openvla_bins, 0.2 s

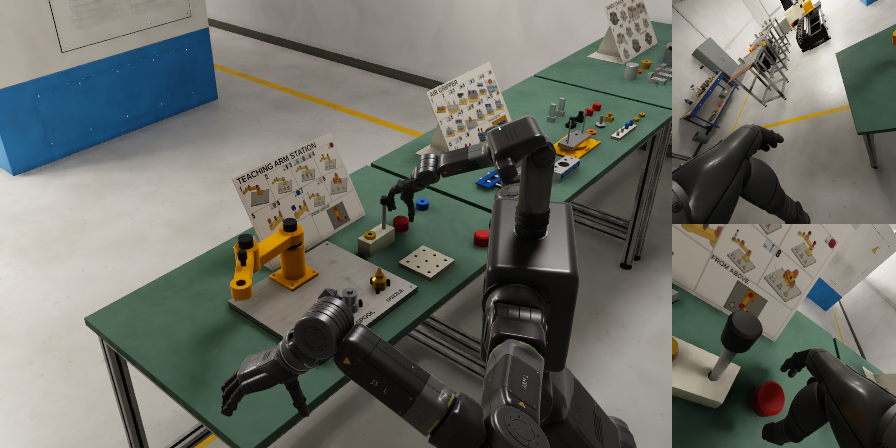R 211 -37 2247, 3 85 53, -60 -41 69, 77, tips 15 1 125, 24 92 126, 6 92 125, -10 40 66, -22 39 60. L -109 294 1135, 3 85 53, 97 10 -22, 96, tips 15 12 123, 21 -106 124, 4 -106 125, -13 -107 122, -28 -104 102. Base. Camera 1234, -3 -85 -53

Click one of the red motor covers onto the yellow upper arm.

128 129 129 128 128 128 204 128 128 128 128 128 128 128 128 128 128 128 128 128 128 128 128 128 128 128 128 128 255 128 128 128 128 128 128 128 128 128 128 128 128 128 128 128 128 128 128
